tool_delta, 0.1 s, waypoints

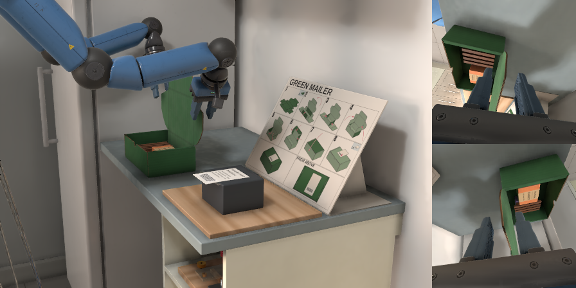R -39 327 1501, -24 81 54, -92 -1 -40, 36. L -174 322 1784, 19 91 -37, 88 1 47, 36. Base. Camera 1350, 0 27 96, 100 0 0

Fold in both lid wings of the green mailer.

R500502502500500500464 L500499503500500500464 B500500500
